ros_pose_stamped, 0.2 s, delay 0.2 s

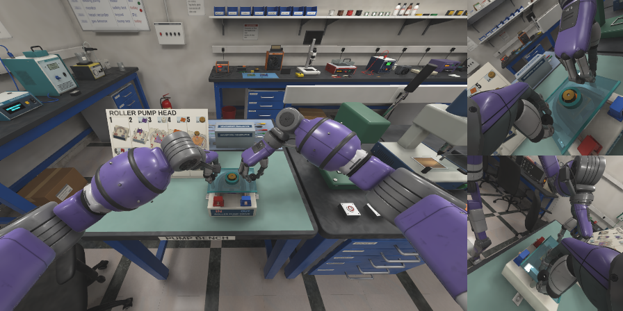R 497 -67 127, -1 -1 -100, -23 97 -1, 18, tips 15 29 124, 24 61 125, 6 62 126, -10 40 61. L 497 78 128, 0 1 -100, -97 25 0, 18, tips 16 -30 124, 24 -62 125, 7 -63 125, -10 -40 60. Base. Head 0 41. Camera 134 0 545, 75 0 -66, 0 -100 0
right_pose: {position: {x: 0.4974, y: -0.0671, z: 0.1268}, orientation: {x: 0.114, y: -0.993, z: 0.003, w: 0.004}}
right_gripper: {position: 0.0177}
right_thumb: {thumb_x: 0.0151, thumb_y: 0.0290, thumb_z: 0.1240}
right_index: {index_x: 0.0240, index_y: 0.0609, index_z: 0.1251}
right_middle: {middle_x: 0.0063, middle_y: 0.0625, middle_z: 0.1255}
right_ring: {ring_x: -0.0098, ring_y: 0.0401, ring_z: 0.0608}
left_pose: {position: {x: 0.4965, y: 0.0780, z: 0.1283}, orientation: {x: -0.611, y: 0.791, z: 0.005, w: 0.004}}
left_gripper: {position: 0.0181}
left_thumb: {thumb_x: 0.0158, thumb_y: -0.0297, thumb_z: 0.1239}
left_index: {index_x: 0.0244, index_y: -0.0621, index_z: 0.1252}
left_middle: {middle_x: 0.0067, middle_y: -0.0635, middle_z: 0.1249}
left_ring: {ring_x: -0.0100, ring_y: -0.0403, ring_z: 0.0598}
base: {forward: 0.0000, left: 0.0000, turn_left: 0.000}
head: {pan: 0.001, tilt: 0.722}

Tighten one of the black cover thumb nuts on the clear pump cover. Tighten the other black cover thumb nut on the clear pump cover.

right_pose: {position: {x: 0.4977, y: -0.0674, z: 0.1267}, orientation: {x: -0.331, y: -0.944, z: 0.002, w: 0.002}}
right_gripper: {position: 0.0021}
right_thumb: {thumb_x: 0.0172, thumb_y: 0.0435, thumb_z: 0.1200}
right_index: {index_x: 0.0220, index_y: 0.0534, index_z: 0.1231}
right_middle: {middle_x: 0.0060, middle_y: 0.0530, middle_z: 0.1221}
right_ring: {ring_x: -0.0098, ring_y: 0.0412, ring_z: 0.0573}
left_pose: {position: {x: 0.4965, y: 0.0783, z: 0.1279}, orientation: {x: -0.207, y: 0.978, z: 0.001, w: 0.001}}
left_gripper: {position: 0.0026}
left_thumb: {thumb_x: 0.0158, thumb_y: -0.0437, thumb_z: 0.1204}
left_index: {index_x: 0.0223, index_y: -0.0536, index_z: 0.1232}
left_middle: {middle_x: 0.0057, middle_y: -0.0564, middle_z: 0.1228}
left_ring: {ring_x: -0.0100, ring_y: -0.0418, ring_z: 0.0568}
base: {forward: 0.0001, left: 0.0000, turn_left: 0.000}
